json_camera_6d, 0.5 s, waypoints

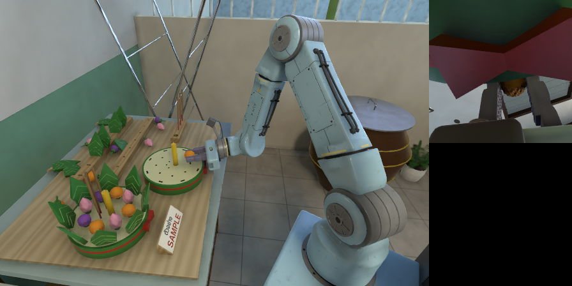R -79 33 774, -99 17 -2, 12 58 -81, 23. Base. Camera 547, 1 -83 -56
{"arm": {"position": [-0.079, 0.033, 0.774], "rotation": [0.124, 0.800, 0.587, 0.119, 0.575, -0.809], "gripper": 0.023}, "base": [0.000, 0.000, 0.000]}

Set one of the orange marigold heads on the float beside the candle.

{"arm": {"position": [-0.079, 0.040, 0.778], "rotation": [0.131, 0.798, 0.588, 0.120, 0.577, -0.808], "gripper": 0.019}, "base": [0.000, 0.000, 0.000]}
